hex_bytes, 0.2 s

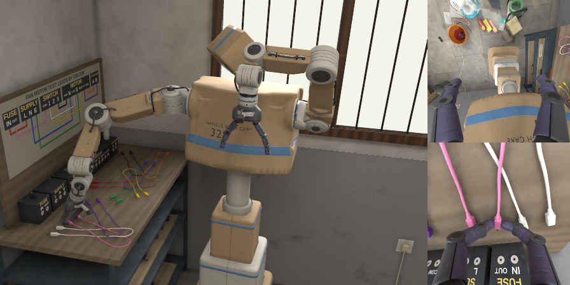R -559 966 1442, -37 91 21, -49 0 -87, 10, tips 0 -15 143, 0 11 143. L 117 529 1236, 0 100 0, -96 0 29, 126, tips 0 75 146, 0 -74 147. Base. Camera 981, 1 38 92, 100 -3 0

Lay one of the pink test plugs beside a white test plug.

800800800800800800FFF800800800800800800800800800800800800000800800800800800800800800800
